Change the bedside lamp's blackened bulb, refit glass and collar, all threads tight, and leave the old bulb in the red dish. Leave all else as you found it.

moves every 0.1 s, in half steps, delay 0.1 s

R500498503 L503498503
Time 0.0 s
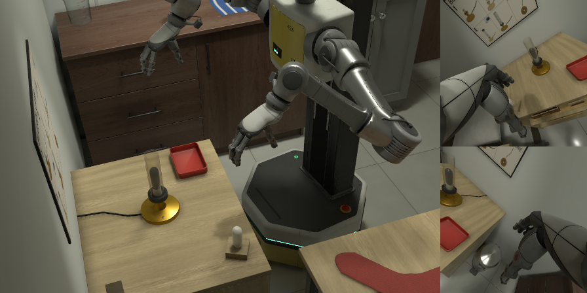C540 R446744641500600500411500455104t509490633i525612635m507613635r489613631e437705734 L514746534500600500589500545104t509510633i525388635m506387635r489387631e612743537

B502503500
R503498503 B507510502
B514521503
B521531505
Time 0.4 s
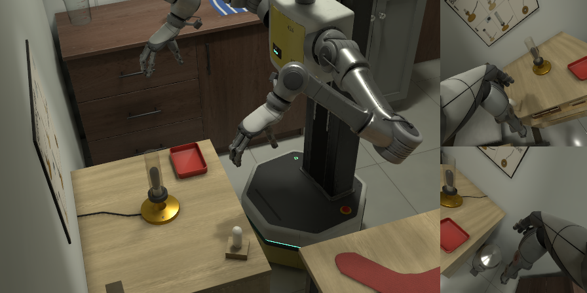C540 R446743639500600500411500455104t509490633i525612635m507613635r489613631e437705731 L515745532500600500589500546104t509510633i525388635m506387635r489387631e612743535

L501504492 B527539506
B532546508
B535550508
B536552508
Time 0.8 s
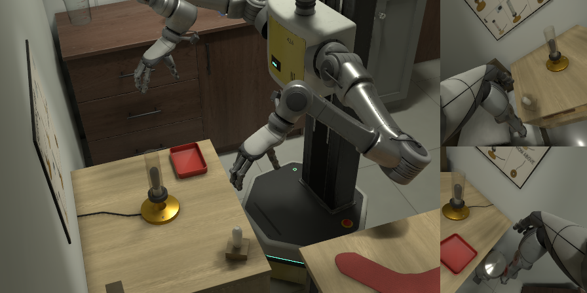C540 R444744613500600500412500453104t509490633i525612635m507613635r489613631e433705709 L515746508500600500588500547104t509510633i525388635m506387635r489387631e612743516

B535552508
B534550508
B531546507
B527539506
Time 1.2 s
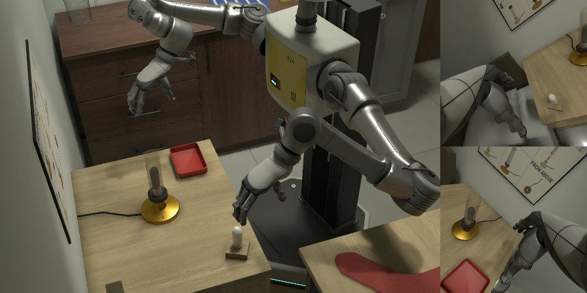C540 R442744583500600500413500451104t509490633i525612635m507613635r489613631e430705679 L516746479500600500587500549104t509510633i525388635m506387635r489387631e613743490

B521531505
B515521504
B508511502
L501494507
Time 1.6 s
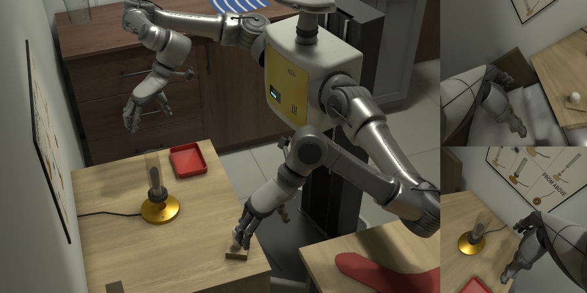C540 R442744567500600501414500450104t509490633i525612635m507613635r489613631e428705660 L517746464500600501586500551104t509510633i525388635m506387635r489387631e614743473

hold
hold
hold
R500500497
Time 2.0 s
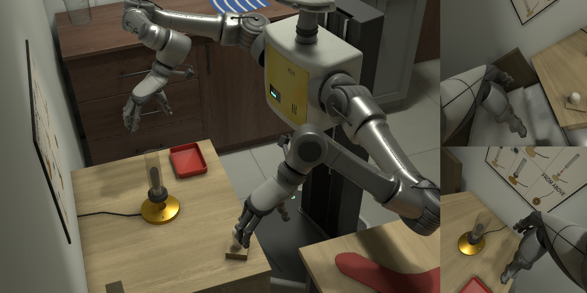C540 R442744568500600500414500450104t509490633i525612635m507613635r489613631e427705659 L517746465500600500586500551104t509510633i525388635m506387635r489387631e614743473

L501498502
Lr499511501
Lr499545493
Li501500500r500563468
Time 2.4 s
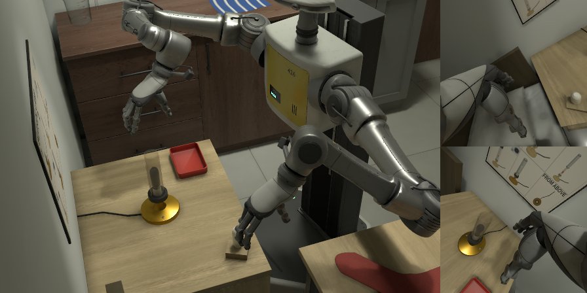C540 R442744567500600500414500450104t509490633i525612635m507613635r489613631e427705659 L517746464500600500586500551104t509510633i525388635m506387635r488389632e614743473

Lr501555443
Lr502526449
hold
hold
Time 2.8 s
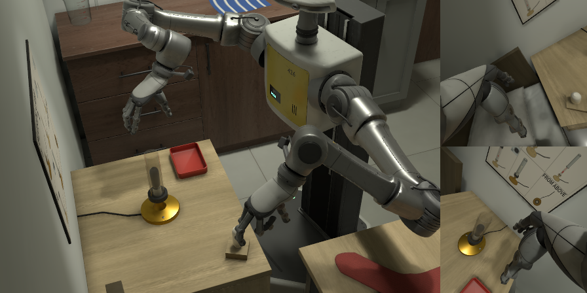C540 R442744567500600500414500450104t509490633i525612635m507613635r489613631e427705659 L517746464500600500586500551104t509510633i526388635m506387635r489457576e614743473

Lr500499498
hold
Rr499489501
Rr499455493
Ri501500500r500437468
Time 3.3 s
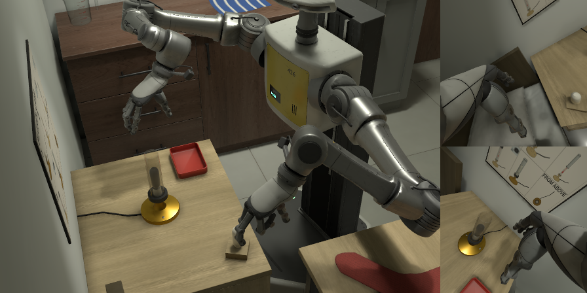C540 R442744567500600500414500450104t509490633i525612635m507613635r488606632e427705659 L517746464500600500586500551104t509510633i526388635m506387635r489456572e614743473

Rr501446443
Rr502475449
hold
hold
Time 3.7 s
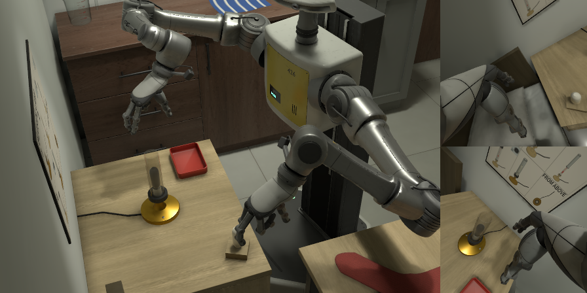C540 R442744567500600500414500450104t509490633i526612635m507613635r489544576e427705659 L517746464500600500586500551104t509510633i526388635m506387635r489456572e614743473

R503498503t500501500i500499500m500499500r500500498
R507502505496506501500
R514504507491514502500t500502501i500498501m500498500
R523510509486526501500m500498500
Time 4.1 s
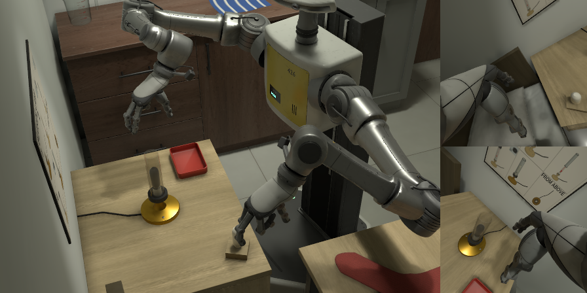C540 R442744567500600498412499452104t509491633i526611635m507612635r489544572e427705659 L517746464500600500586500551104t509510633i526388635m506387635r489456572e614743473

R535516510481538502500t500503500i500497500e505486478
R543520511475548505500t500502500i500499500e513458466
R551522512473554504500t500508502i500497501m500496501r500500498e522440451
R553524511471556506500t500501500i500499500m500497500r500500499e529436435
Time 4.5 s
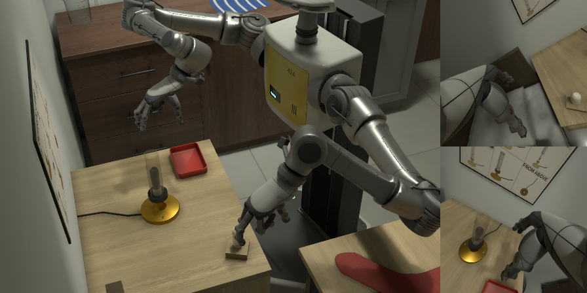C540 R450748568494598483402491482100t509494634i526609636m506610635r489544572e429701654 L517746464500600500586500551104t509510633i526388635m506387635r489456572e614743473

R550526508471556506500t500506501i500497500e539438418
R546526496473556504500t500513501i500493501m500494500r500500498e546446402
R540528482471558503500t500498499i500501499m500498500r500500501e557450390
R536530468471558503500t499497499i500500499m501500500e568458384
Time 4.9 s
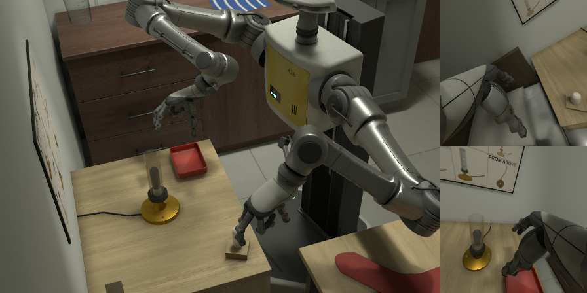C540 R460754568480592467404488526084t511504636i526603637m506605636r489544570e437688638 L517746464500600500586500551104t509510633i526388635m506387635r489456572e613743473

R532530458473556504500t499500500i500499500m500498500r501500500e575468386
R526532453472554507500t500498499i500500499m500499500r501500500e579478391
R519536453472552507500t500501499i500497500m500495500e582482401
R504540458475548508500t500500499i500497500r500500501e576492416
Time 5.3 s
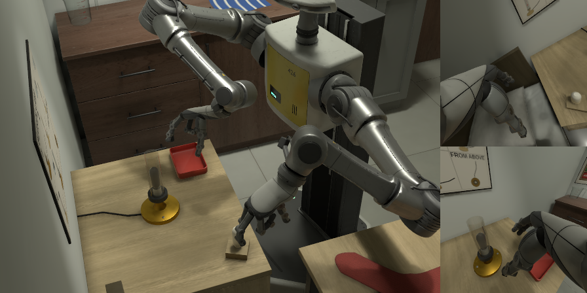C540 R465761557460583461424494565087t510500635i526604636m507603636r490544571e453680613 L517746464500600500586500551104t509510633i526388635m506387635r489456572e613743473

R489544465479542509500t500503500i500496500e565504431
R480544475485532510500t500507501i500495501m500497500r499500499e548518445
R476540481490524510500t500501500i500500499m500499500r499500500e527532457
R480530488494516508500t500503500i500499500m500498500e510532471
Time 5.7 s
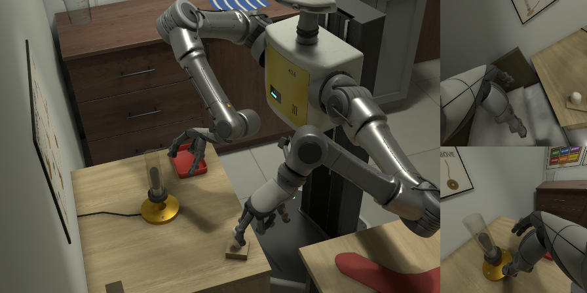C540 R461770550442573464447499584079t511504634i526599636m507599636r489544571e467680597 L517746464500600500586500551104t509510633i526388635m506387635r489456572e613743472

R486518496495510504500t500508500i500496500m500496500r500500498
R494508499t500499500i500501500m500501500r501500500
Ri500501500
R501498502500500500500i500503500
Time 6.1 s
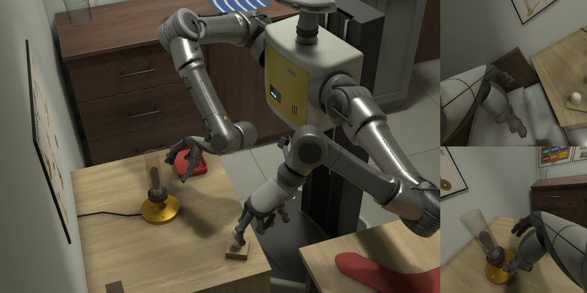C540 R459774548438571466452500588075t511506634i526598636m507598636r489544570e468685593 L517746464500600500586500551104t509510633i526388635m506387635r489456572e613743473

Rr500500501
R500500503i500499500m500499500
R497502500500504500500t500501500
R493506495500510500500t500507500i500496500m500496499r500500498
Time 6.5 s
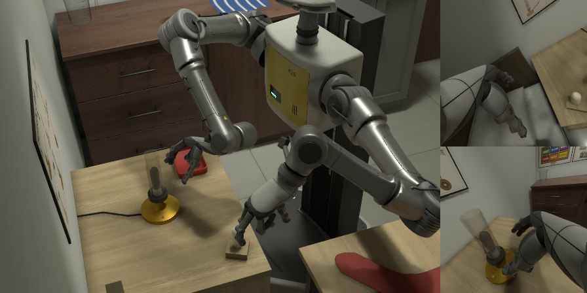C540 R458774548438571467453500588080t511503634i526599636m507599636r490544571e468686593 L517746464500600500586500551104t509510633i526388635m506387635r489456572e613743473

R490514488500516500500t500501500i500499500m500499500r499500500
R482522481498522501500t500502500i500498500m500498500
R475528476498528501500t500508500i500494500m500494500r500500498
R472532476500532500500t500501500i500498500m500498500r500500501
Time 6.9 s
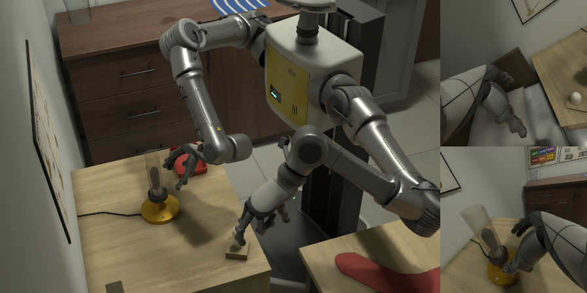C540 R455778545433571476466500594075t511506634i526597636m507597635r489544571e468691590 L517746464500600500586500551104t509510633i526388635m506387635r489456572e613743473

R469532479500532500500t500503500i500498500m500497500r501500500
R465532482498532501500t500498499i500499500m500499500r500500502
R469528487498530501500t500503500i500495500m500495500
R474524493498524501500t501506500i500492500m500495500
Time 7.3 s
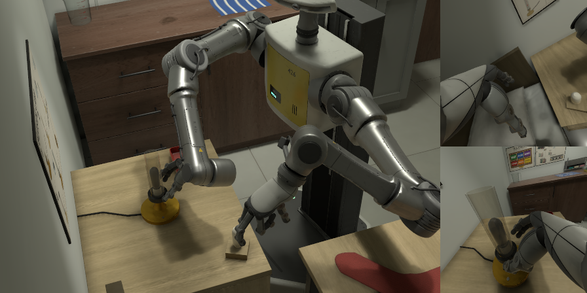C540 R448786540430571494491499600067t512509634i526593636m507593635r489544571e469704585 L517746464500600500586500551104t509510633i526388635m506387635r489456572e613743472

R481516495498516501500t501504500i500496500m500495500
R487510497497510500500t501503500i500495500m500495500e498536494
R494502502498506501500t501503500i500496500m500495500
R498500504t501504500m501500500
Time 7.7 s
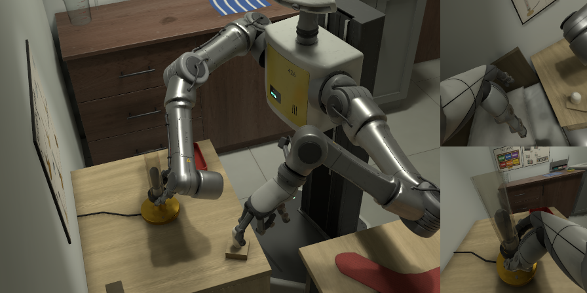C540 R444789539429571502503500600056t513514634i526586636m507587635r489544572e469713583 L517746464500600500586500551104t509510633i526388635m506387635r489456572e613743473

Rt500500499i500499500m500499500
Rt500510499i500496499m500495499r500500498
Rt501519497i499491499m499489498r500500497
Rt502526496i499487498m499487497r500500497
R500498503499494498500t501524496r500500497
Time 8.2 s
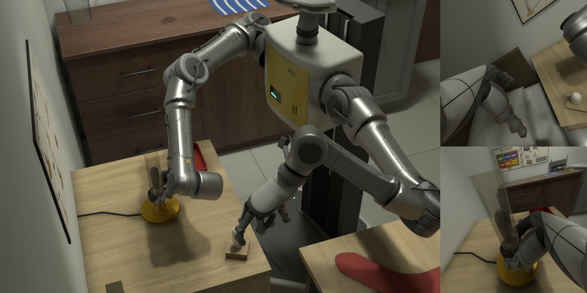C540 R444789540429570502503500600053t513516634i526584635m507586635r489544569e469714583 L517746464500600500586500551104t509510633i526388635m506387635r489456572e613743473

R501498504499482498500t501523496m500487497r500500497
R499498506500466500500t501520497m500488498r500500497
R499498508500450500500t501518497i499490499m500489498r500500497
R498498510500434500500t501516498i499491499m500490498r500501497
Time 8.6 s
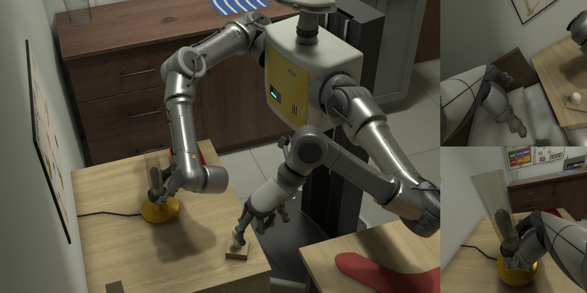C540 R444789540430570489485500599052t513517634i526584635m506586635r489544566e468710585 L517746464500600500586500551104t509510633i526388635m506387635r489456572e613743472

R495498512500420500500t500515498i499492499m500491498r500501497
R492498512499414498500t500513498r500501497
R490498510499414498500t500513498i499493499m500492498
R489498509500412500500t500513499m500493499r500501498
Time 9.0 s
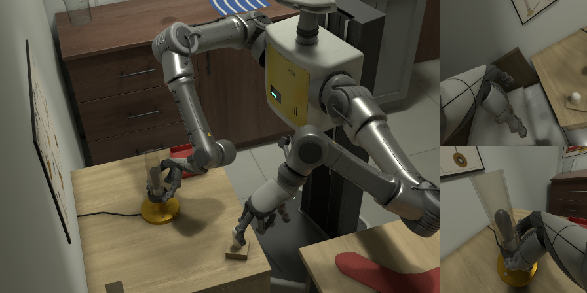C540 R443789540448570451432500573053t513516634i526584635m506585635r489545562e462695593 L517746464500600500586500551104t509510633i526388635m506387635r489456572e613743472

R489498506500412500500t501514499
R488498505500414500500t501515498r500502499
R487498503500414500500t501516498m501493499e452466584
R488498502500414500500t501516498e442484597
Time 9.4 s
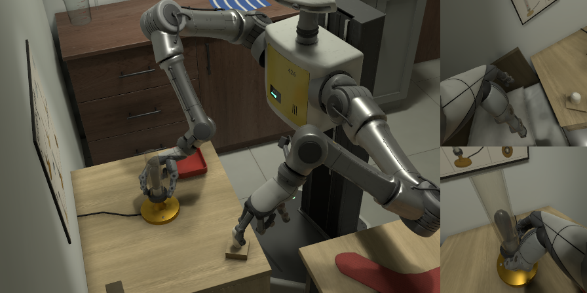C540 R443789540489570430401500516053t513515634i526583635m506585635r489546560e454684608 L517746464500600500586500551104t509510633i526388635m506387635r489456572e613743472

R492500499502414499500t501516498e414522631
R490500498502412499500t501516498e391574670
R489498496499412498500t500515498e413590652
R488498495497412500500t500515498e454570585
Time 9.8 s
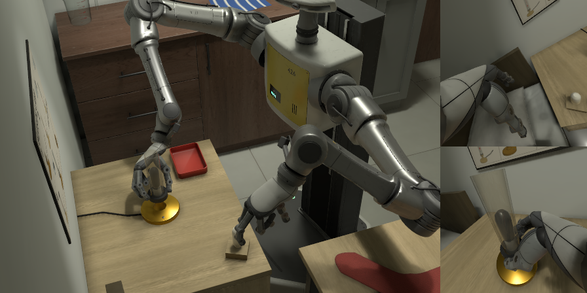C540 R442789540534572439412501452053t513516634i526584635m507585635r489547560e437688636 L516746464500600500586500551104t509510633i526388635m506387635r489456572e613743473

R491498492497412500500t500515498
R492498491496414498500t501515498
R494500489499414498500t501515498
R495498488499412498500t501515498
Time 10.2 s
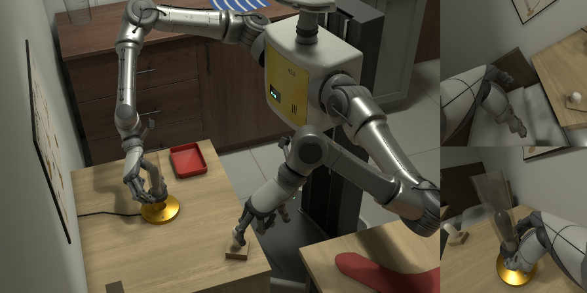C540 R442789540565571472460500408053t513515634i526583635m507585635r489547560e431698643 L517746464500600500586500551104t509510633i526388635m506387635r489456572e614743473

R497498487499412498500t501514498
R500498490500422500500t500507500i499497500m500496500
R501498492500440500500t500499500i500499500m500499500
R501498494500464500500i500500499m500500499e536548421
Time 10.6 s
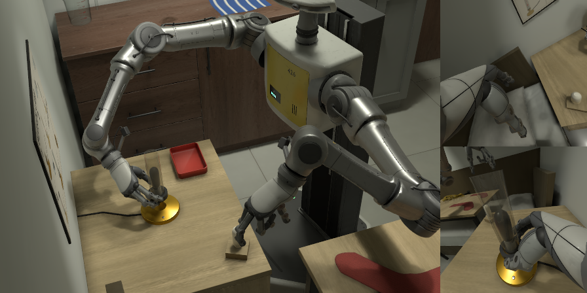C540 R442789539570571510514500401053t513516634i526584635m508586636r489547560e438706619 L517746464500600500586500551104t509510633i526388635m506387635r489456572e614743473

R500498500502488499500t500499500i500500499m500500499
R503498503500514500500t500499500i499500500m500501500e505486493
R501498504500536500500t500498500i499500500
R501496507500560500500t499495500i499504501m500504500
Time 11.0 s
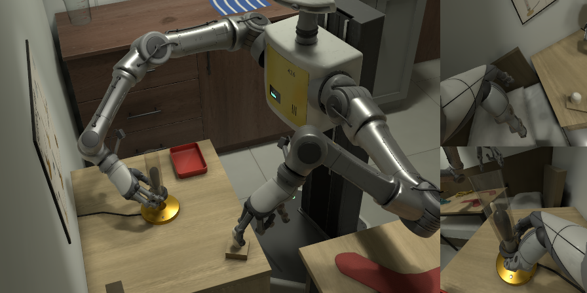C540 R442789539569571516522500403057t513514634i526587635m508588636r489547560e442709611 L517746464500600500586500551104t509510633i526388635m506387635r489456572e613743473

R502496509497584500500t499494500i500508501m499506500r500498505
R503496513498596501500t499496500i500507500
R506496513500600500500i500503500r500499506
R507498512500590500500r500499506
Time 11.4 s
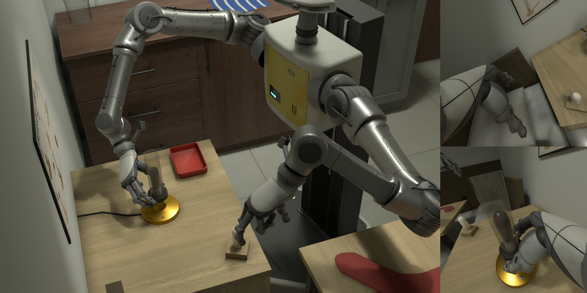C540 R442789539565571473462499407069t512509634i526593636m507593636r489545565e437694628 L517746464500600500586500551104t509510633i526388635m506387635r489456572e614743473

R510504512502570499500r500499505
R507504512503556497500r500499504e449638617
R503500510502552499500r500499502e471628578
R504496505498560501500e486608527
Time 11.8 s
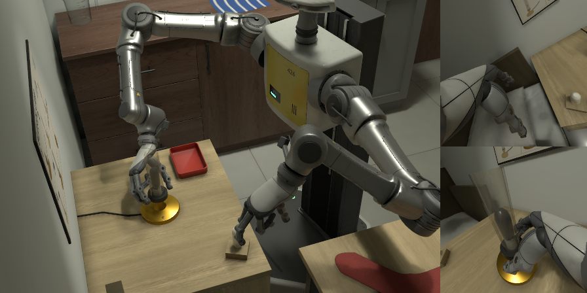C540 R442789540544571445421501438069t512508634i526593636m507594636r489544571e427710656 L516746464500600500586500551104t509510633i526388635m506387635r489456572e614743473

R510496502498574501500e495584478
R512494498497586503500e503570428
R513500497498594501500e517564379
R515500496498600501500e533542343
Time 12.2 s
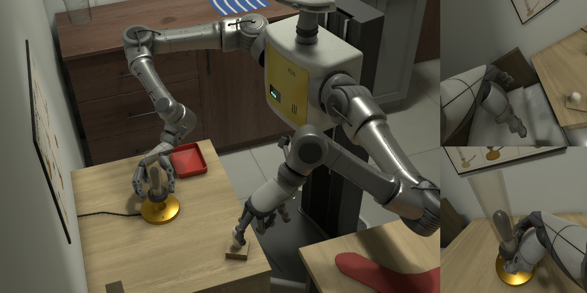C540 R442789541508571430401501490069t512508634i526593636m507594636r489543571e425728655 L517746464500600500586500551104t509510633i526388635m506387635r489456572e614743473

R519500495498602501500e555492315
R519500492501602502500e572456311
R515498490503602503500e590448327 Le497498500
R512496490503602503500e600454348
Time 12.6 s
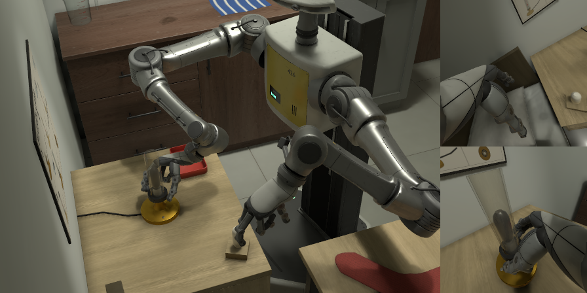C540 R443789540458571444420501561069t512508634i526593636m507594636r489543571e435729621 L517746464500600500586500551104t509510633i526388635m506387635r489456572e613743472

R510496490501602502500e605466367
R507496486500596503500t500502500i500499500m500497500e604472391
R503496487500578503500t501506500i500495500m500494500e590484415
R501494492498554501500t501509500i500492500e565494444
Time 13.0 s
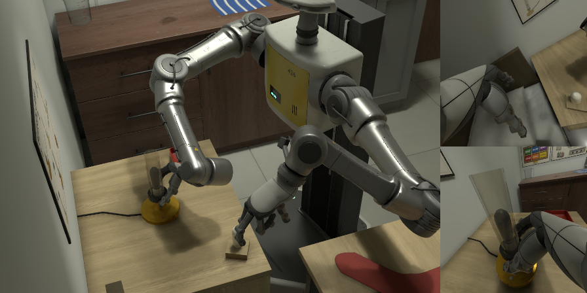C540 R444789540431571487481500598067t512509634i526593636m507592636r489543571e455721593 L517746464500600500586500551104t509510633i526388635m506387635r489456572e613743472

R500496497498532501500t501504500i500496500m500495500
Rt501504500i500496500m500494500e524496482
R501498504500492500500t500501500i500499500m500498500
R501496504499474498500t501512498i499494499m500495498r500500498e506454501
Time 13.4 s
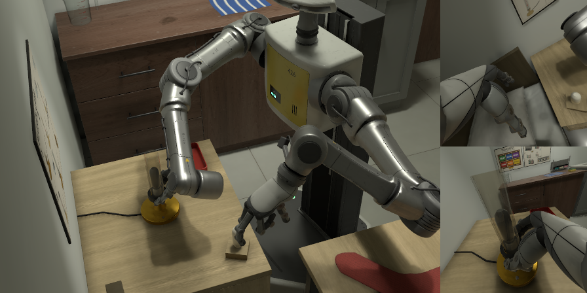C540 R444789539429570501500500600056t513515634i526586636m507587636r489543571e465720585 L517746464500600500586500551104t509510633i526388635m506387635r489456572e613743472

R499496508497454500500t501522496i499490498m500490497r500500497e499430511
R499496511500438500500t502525495i499488498m500488497r500500497
R496496514500424500500t501522497i499490499r500500497
R493496514500418500500t501522497i499489499m500488498r500500497e462438552
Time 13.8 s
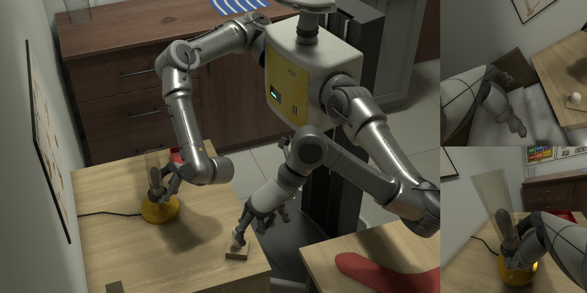C540 R443789540434570474463500593052t513517634i526584635m507586635r489543568e463707589 L517746464500600500586500551104t509510633i526388635m506387635r489456572e613743473

R492496512500414500500t501520497i499490499m500489498r500500497e459442560
R490496510500414500500t501519497i499492499m500491498r500500497
R489496509500414500500t501516498i499494500m500493499r500501497
R488496507502414499500t500514498i499495499m500494499r500501497
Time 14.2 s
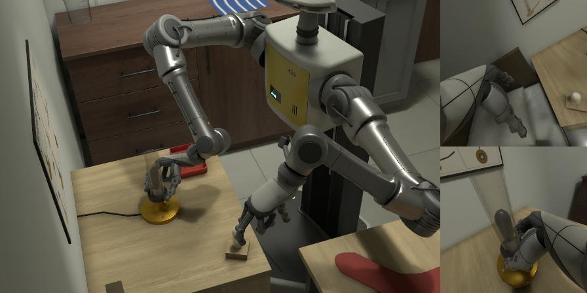C540 R443789540459570442418500558052t513516634i526583635m507585635r489543565e455693601 L517746464500600500586500551104t509510633i526388635m506387635r489456572e613743472

R488496505500414500500t500513498i500496499r500501497
R487496503500414500500t500512498m500495499r500501498e451474598
R487496500499414498500t500513498e442494612
R489498499499412498500t500515498i499495500m500494499r500502499e426536636
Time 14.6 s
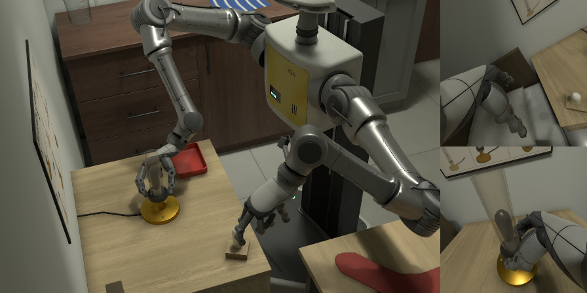C540 R443789540509571430401500488053t513516634i526584635m506585635r489545561e445685620 L517746464500600500586500551104t509510633i526388635m506387635r489456572e613743473

R487498497500412500500t500516498i499494500m500492499e426568639
R486496496498412501500t500516498i499493500e449564599
R486496493497412500500t500516498i499492499
R488498492499414498500t500515498i499493499
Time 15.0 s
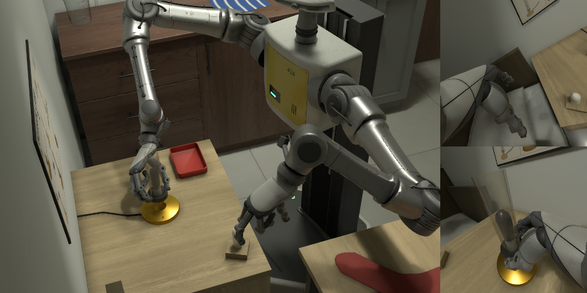C540 R443789540550571450429500429052t513516634i526584636m507586635r489547560e432694645 L517746465500600500586500551104t509510633i526388635m506387635r489456572e614743473

R490498490499414498500t500515498i499494499
R491496489499414498500t500514498m500493499
R493498488499414498500t500514499i500495500
R495496488499418498500t500509499i500496500m500496499
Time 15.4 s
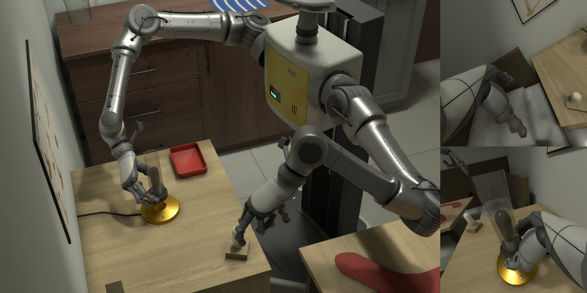C540 R442789540570571491487501401052t513516634i526584635m507586635r489547560e433700634 L517746464500600500586500551104t509510633i526388635m506387635r489456572e614743473

R498496491500434500500t500502500i500499500m500499500
R499496493500454500500t500499500i499500500m499500500
R499496496500476500500i499500500m499500500
Rt500499500i500501500m500501500
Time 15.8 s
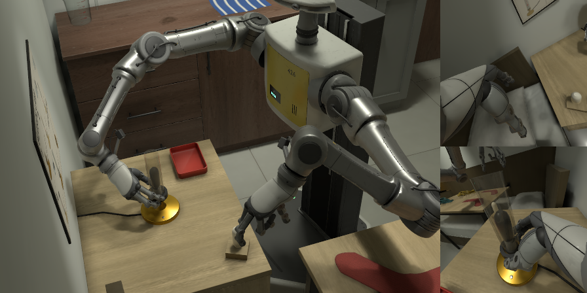C540 R442789539567571522530501405055t513515634i526585636m506587636r489547560e441710612 L517746464500600500586500551104t509510633i526388635m506387635r489456572e614743473

Rt500499500
Rt499496500i500503500m501504500
Rt499494500i500507500m500506500r500498504
Rr500499506
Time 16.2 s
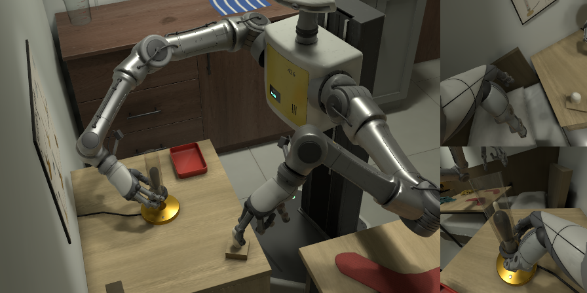C540 R442788539567570523531501405060t512512634i526588636m507589636r489547560e442712610 L517746464500600500586500551104t509510633i526388635m506387635r489456572e614743473

R503498503r500499506
R503496503t500499500r500499506
R503496503r500498505
hold
